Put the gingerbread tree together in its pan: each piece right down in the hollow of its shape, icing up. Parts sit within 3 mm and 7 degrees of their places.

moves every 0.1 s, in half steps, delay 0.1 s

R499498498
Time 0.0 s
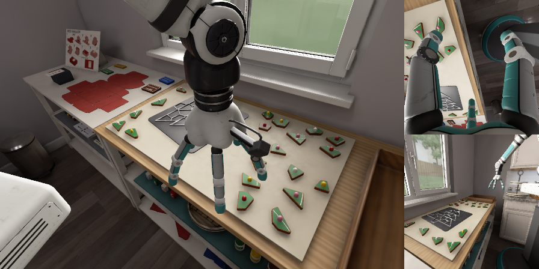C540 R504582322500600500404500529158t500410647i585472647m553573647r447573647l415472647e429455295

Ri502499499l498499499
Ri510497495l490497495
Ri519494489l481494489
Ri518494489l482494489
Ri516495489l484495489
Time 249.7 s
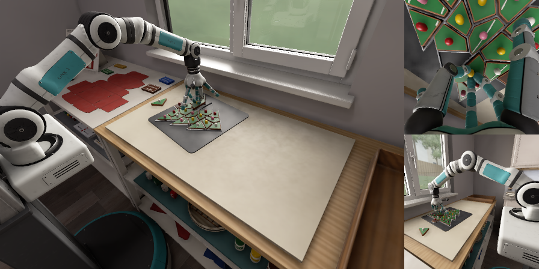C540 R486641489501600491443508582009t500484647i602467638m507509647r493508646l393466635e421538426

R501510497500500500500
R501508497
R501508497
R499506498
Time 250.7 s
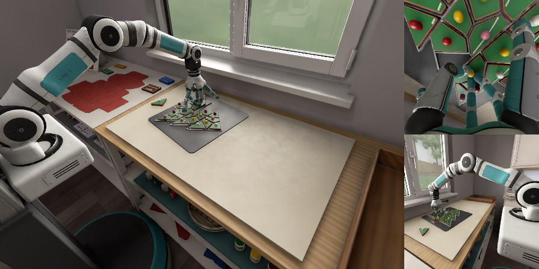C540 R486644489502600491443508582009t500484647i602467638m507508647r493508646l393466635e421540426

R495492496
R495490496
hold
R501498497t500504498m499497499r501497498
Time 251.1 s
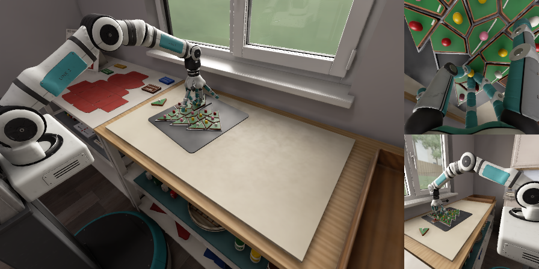C540 R485643489501600491443508582009t500484647i602467638m507508647r493508646l393466635e421538426

R501502497
R501504497
R499506498
R499506498
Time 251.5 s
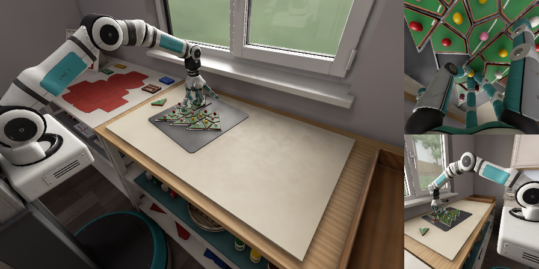C540 R485644489501600491443508582009t500484647i602467638m507508647r493508646l393466635e421539426

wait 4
Rt500502499m499499499r501499499
Rt500501500m500499500r500499500
Rt500499500m500501500r500501500
Rm501501500r499501500
Rt500499500
R498498496t500498500m502502500r499501500
R501494497t500495499i501500500m504506500r497504500
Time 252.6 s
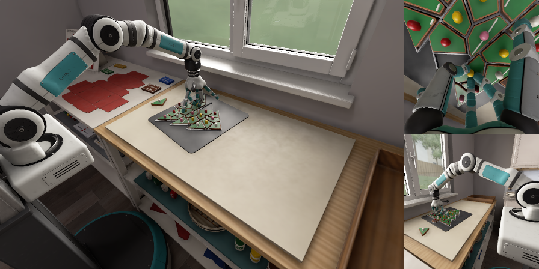C540 R485645489501600491443508582011t500482647i602467638m507509647r492509646l393466635e421539426

R501490497t500494499i506498496m507510500r496506500l497499497
R499486498t500497499i507497494m504507500r497506500l495498496
R497480499t500501500m502504500l495498495
R494476501i506498494l496499496
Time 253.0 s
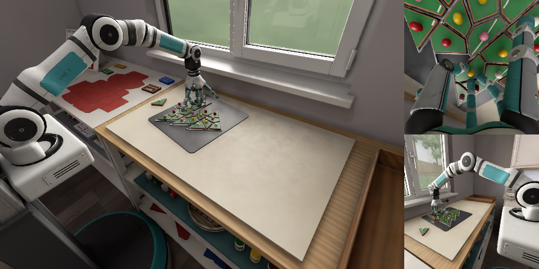C540 R485643489501600491443508582024t500477646i606466635m512516646r489514646l391465633e421538426

R484474504i507498493r500501501l497499497
R455476512t500501500
R426478523502500499500i507498494
R399482535i504499496
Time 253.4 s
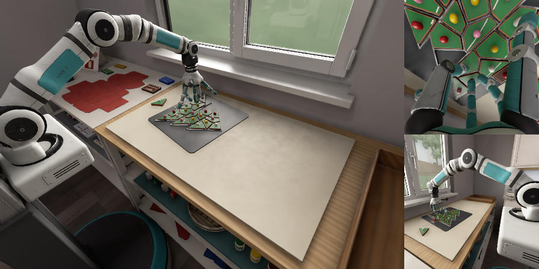C540 R481638490501600491443508582025t500479647i608465633m512517646r488516647l390464632e418534426

R381486539501498497500i504499496
R375492542i503499497
R377496541502498499500i502499498
R388502536
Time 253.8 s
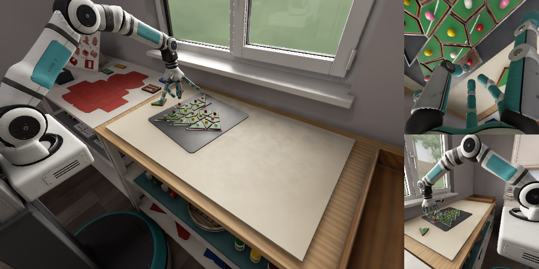C540 R453635500504600492443509582025t500480646i610464632m512517646r488516647l389464631e402524429

R403504530502500499500i503499497
R429508523
R452508516
R472508508i503499497
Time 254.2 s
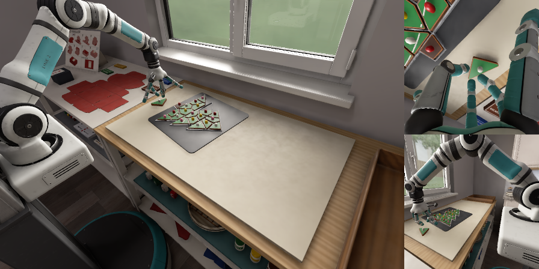C540 R434637507505600493443509581025t500480646i611464631m512517646r488516647l389464631e395523431

R486504503503498501500
hold
hold
hold
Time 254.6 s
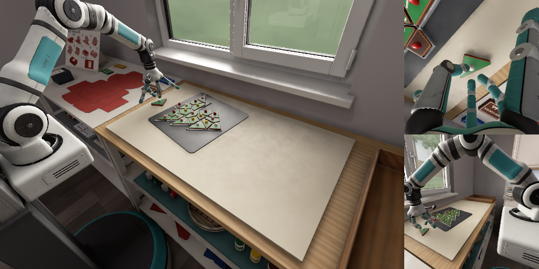C540 R431638508505600494442508581025t500480646i611464631m512517646r488516647l389464631e394522431

hold
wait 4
R501512497t500503500i502499498m498498500r502498500
R501526497t500502499i501500499m499499499r502498499l499500499
R501530497t500503499i499500501m498498499r502497499l501500501
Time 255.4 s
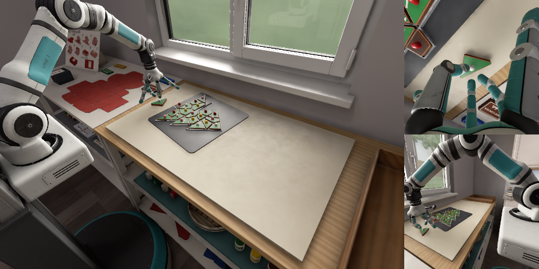C540 R431639508505600494442508581024t500480646i611464631m512517646r488516647l389464631e394523432

R501526497t500502500i501500499m499498500r502498500l498499498
R500518496t500503501m498497501r503496500l498499498
R501510497t500503501
R501504497t500504500i502499498m497496500r503496500
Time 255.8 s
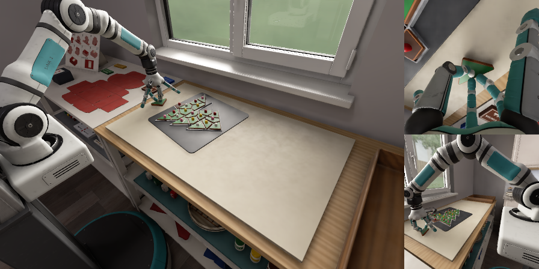C540 R431646508505600494442508581016t500484647i611464631m510514647r491512647l388463630e395526434

R501502497t500505500m497496500r503496500
Rt500500499m497496500r499500500
R500504496m497496500r499500500
Rt500505497m499498498r502497498
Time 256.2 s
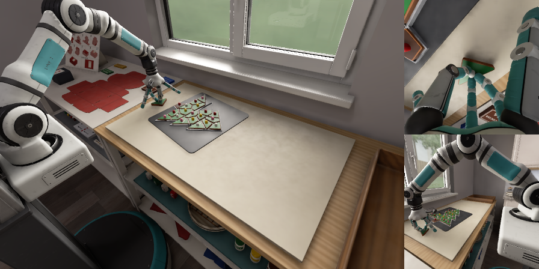C540 R431646508505600494442507581010t500486648i612464630m508511647r493510647l387463629e395526434

Rt500507498i498501502l503501502
R500500496i497501503m500500499l504501504
R500494496t500505498i496501503m499499499l504501504
R506484495i497501503m498498499l506502505
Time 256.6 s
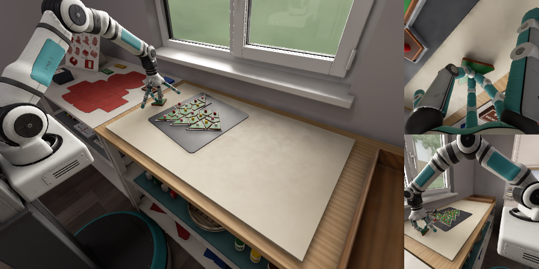C540 R431646508505600494442507581010t500487647i610464632m508511647r493510647l390464632e395526434

R516474492m498497498r502496498l503501503
R543468482500496500500i497501503
R570466475500494500500i498501502
R597468465500492500500i499500501
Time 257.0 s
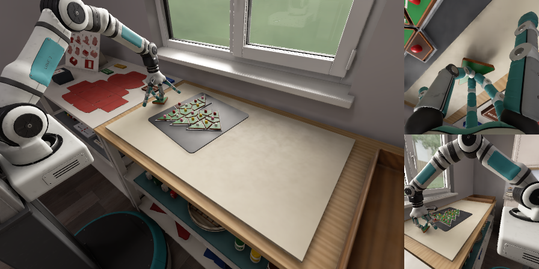C540 R436641506505600494441508580010t500487647i607465634m508511646r493510647l396466637e397524432

R613474457500490500500
R623478454500488500500
R623482454500488500500
R621488455499490498500
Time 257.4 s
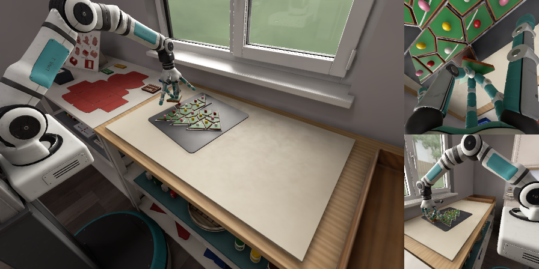C540 R463635497505600494434507575010t500487647i606465635m508511646r493510647l395466636e409526426

R617494457499490498500
R608500460500490500500
R593506466500492500500
R569514473501494497500
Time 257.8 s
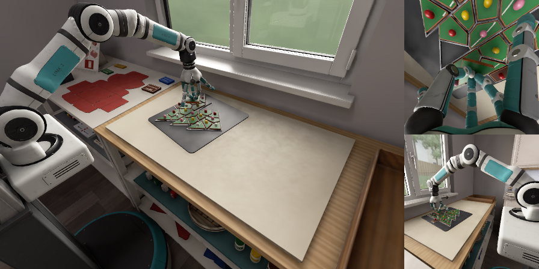C540 R485635489505600494429507570010t500487647i606465635m508511646r493510647l395466636e418532423

R549518481501496497500
R528516488
R512510494
R503504496
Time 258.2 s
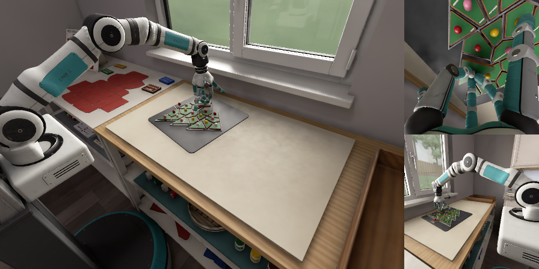C540 R497638485505600495427508568010t500487647i606465635m508511646r493510647l395466636e424539423

hold
hold
hold
R499498498500498500500
hold
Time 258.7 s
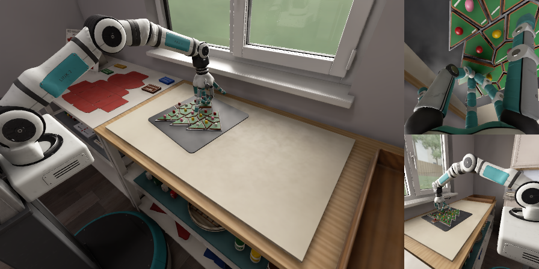C540 R497639485506600495427508568010t500487647i606465635m508511646r493510647l395466636e425539423

hold
R500504500504500498500
R498510501504500495500
R500510500
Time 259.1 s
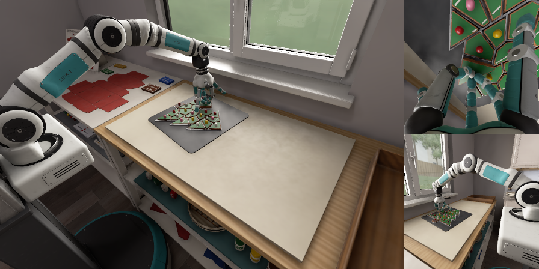C540 R497640485506600496427508567010t500487647i606465635m508511646r493510647l395466636e425539422

R500510500
R499510498
R499508498m498498499r503496498
R499506498
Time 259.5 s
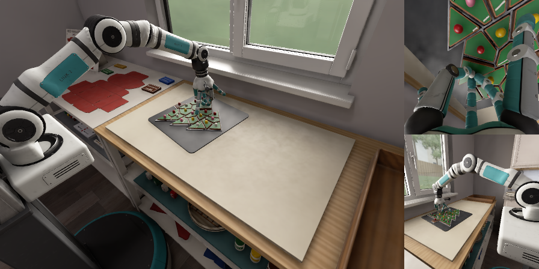C540 R498643485508600496427508567010t500487647i606465635m508511646r493510647l395466636e425540423

R499506498
R499506498
hold
R500500496
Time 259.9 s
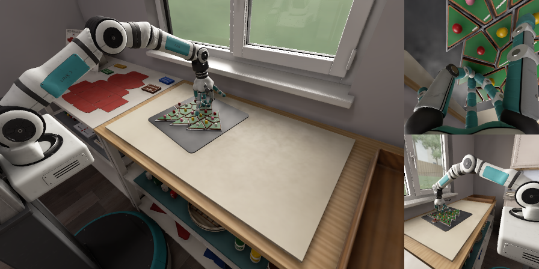C540 R498644485508600496427508568010t500486647i606465635m508511647r493510647l395466636e425540423

hold
R499500498
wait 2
Rt500503499r502497498
Rt500501500m499500500r501499500l499500500
R499498498t500499500m500501500r500501500
Rm501501500
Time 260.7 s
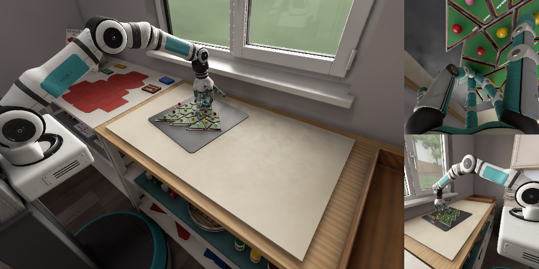C540 R497644485508600496427508568010t500486648i606465635m508511647r493510647l395466636e425540423

Rm501501500r499501500l500500501
Rt500499500m501501500r499501500
R499490498t500497500m502503500r498503500
R501478497t500493499i502499498m504505500r494507500l498499498
R501458497t500495499i504499496m503504500r495506500l495498495
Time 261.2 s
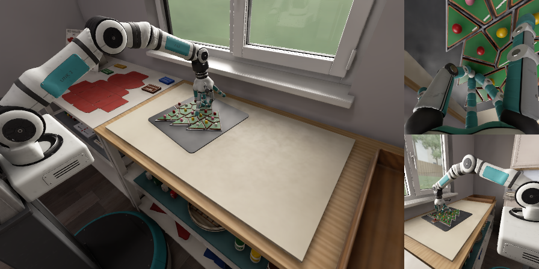C540 R497643485508600496427508567016t500483647i606465635m509513647r492512647l396466637e425539423

R498444496t500501500m500501500r499501500l496499496
R494432492t500499500i507498494m501501500r499501500l496499497
R487428484t500496500i506498494m503504500r498503500
R475432470t500492500i507498494m505507500r495507500
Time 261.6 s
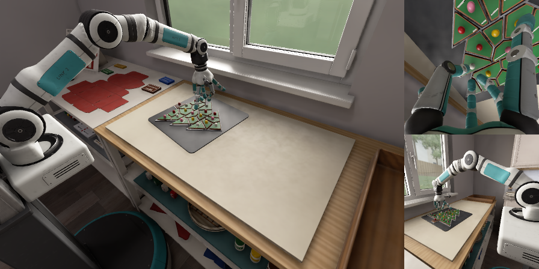C540 R497633485508600496427508567022t500481647i607465635m511516647r489516647l395466636e423534421

R466442457t500490500m506509500r494509500l496499496
R465454455t500491500m506508500r494508500l496499496
R469464462
R480476474i501500499
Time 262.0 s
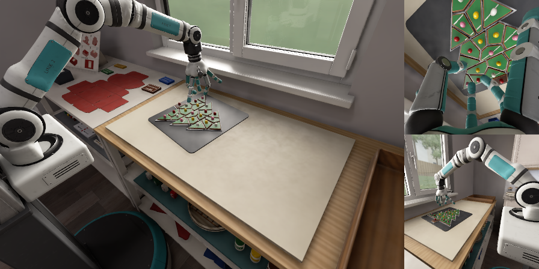C540 R491620477508600497427508568043t500470647i612464630m517524646r483524647l392465634e416521414

R491484487
hold
R498496496i502499498
hold
